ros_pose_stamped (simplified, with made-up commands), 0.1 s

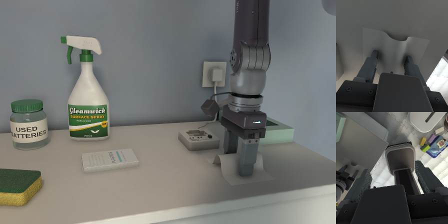R 410 63 1033, 0 0 -100, 0 -100 0, 94. L 299 331 774, 0 1 -100, -71 -71 0, 57. Camera -251 217 1030, 85 45 -26, 47 -88 3
right_pose: {position: {x: 0.4098, y: 0.0627, z: 1.0331}, orientation: {x: 1.000, y: 0.000, z: -0.001, w: 0.001}}
right_gripper: {position: 0.0940}
left_pose: {position: {x: 0.2995, y: 0.3311, z: 0.7742}, orientation: {x: -0.924, y: 0.383, z: 0.002, w: 0.003}}
left_gripper: {position: 0.0571}

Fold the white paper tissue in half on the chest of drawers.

right_pose: {position: {x: 0.4094, y: 0.0625, z: 1.0331}, orientation: {x: 1.000, y: 0.000, z: -0.001, w: 0.001}}
left_pose: {position: {x: 0.2998, y: 0.3310, z: 0.7799}, orientation: {x: -0.924, y: 0.381, z: 0.002, w: 0.005}}
left_gripper: {position: 0.0531}
